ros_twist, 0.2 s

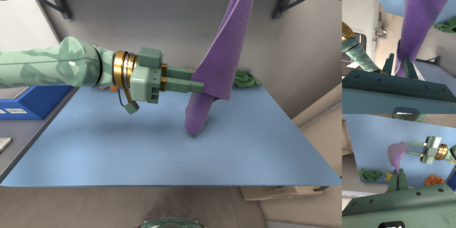R 494 -91 1196, 1 0 -100, -34 94 0, 3. L 446 -52 1026, 0 -99 -17, 100 0 1, 28. Base. Head 0 50. Camera 240 0 1167, 64 0 -77, 0 -100 0

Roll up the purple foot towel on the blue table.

right_twist: {linear: {x: 0.000, y: 0.000, z: 0.000}, angular: {x: 0.00, y: 0.00, z: 0.00}}
right_gripper: {position: 0.002}
left_twist: {linear: {x: 0.001, y: -0.010, z: 0.001}, angular: {x: 0.00, y: 0.00, z: 0.00}}
left_gripper: {position: 0.028}
cmd_vel: {linear: {x: 0.000, y: 0.000}, angular: {z: 0.00}}
head: {pan: 0.00, tilt: 0.00}
